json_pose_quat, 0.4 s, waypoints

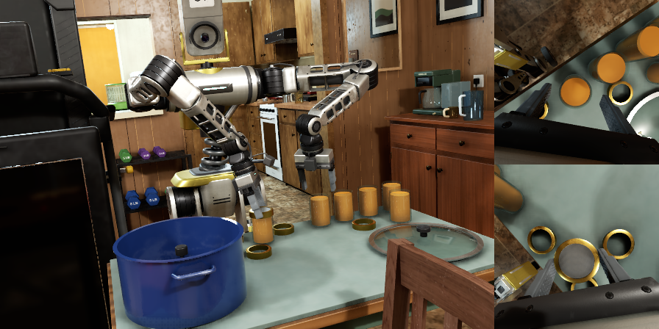R 298 54 112, 11 25 -96, 89 -46 -2, 71. L 250 268 139, -19 18 -97, 72 70 -1, 84. Base. Camera 1526 -345 492, -94 28 -18, 30 95 -9
{"right": {"position": [0.298, 0.054, 0.112], "rotation": [0.079, -0.845, -0.516, -0.114], "gripper": 0.071}, "left": {"position": [0.250, 0.268, 0.139], "rotation": [0.122, -0.387, -0.913, -0.047], "gripper": 0.084}, "base": [0.000, 0.000, 0.000]}

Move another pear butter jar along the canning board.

{"right": {"position": [0.330, 0.022, 0.215], "rotation": [0.071, -0.878, -0.460, -0.107], "gripper": 0.055}, "left": {"position": [0.250, 0.268, 0.140]}}
